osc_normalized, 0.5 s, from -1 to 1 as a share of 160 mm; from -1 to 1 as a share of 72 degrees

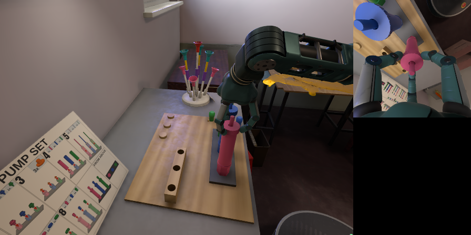R 540 239 219, 0 0 -100, -67 74 0, 46, tips 0 -32 152, 26 15 152, -27 16 152. Base. Camera 437 687 549, 45 -69 -56, -85 -53 -2

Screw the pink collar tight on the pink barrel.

[0.004, -0.005, -0.001, 0.000, 0.001, -0.595, 0.58, 0.000, 0.000, 0.000, 0.000, 0.000, 0.000, 0.000, 0.000, 0.000, 0.000, 0.000, 0.000]
